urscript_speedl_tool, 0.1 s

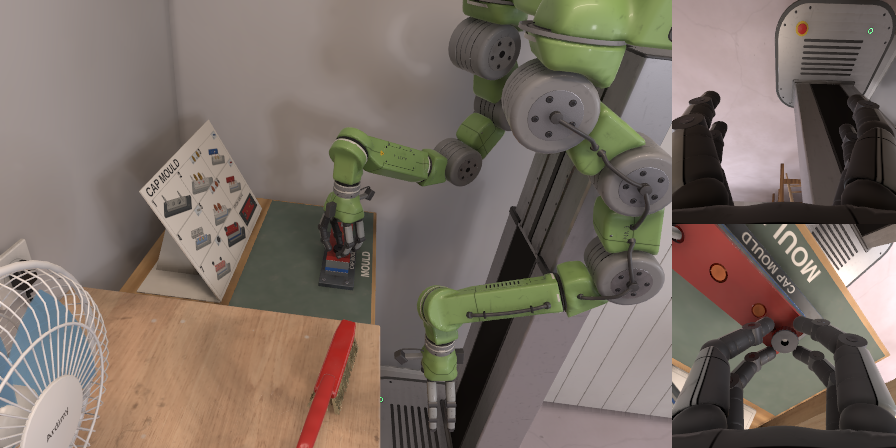R 70 630 908, 0 100 0, 69 0 -73, 19, tips 18 -17 147, 18 18 147, -18 17 147, -18 -17 147. L 301 824 654, 17 99 -1, 5 0 100, 126, tips 18 74 147, 18 -74 147, -18 -74 147, -18 74 147. Base. Camera 1520, 5 53 85, 100 -10 0

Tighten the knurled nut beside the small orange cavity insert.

speedl(in_tool([0.005, 0.000, 0.004, 0.00, 0.01, -2.25]), a=5) # right
rq_move(217) # right
set_thumb([0.000, 0.000, 0.000]) # right
set_index([0.000, 0.000, 0.000]) # right
set_middle([0.000, 0.000, 0.000]) # right
set_ring([0.000, 0.000, 0.000]) # right
speedl(in_tool([0.000, 0.000, 0.000, 0.00, 0.00, 0.00]), a=5) # left
rq_move(0) # left
set_thumb([0.000, 0.000, 0.000]) # left
set_index([0.000, 0.000, 0.000]) # left
set_middle([0.000, 0.000, 0.000]) # left
set_ring([0.000, 0.000, 0.000]) # left
set_base([0.000, 0.000, 0.00])
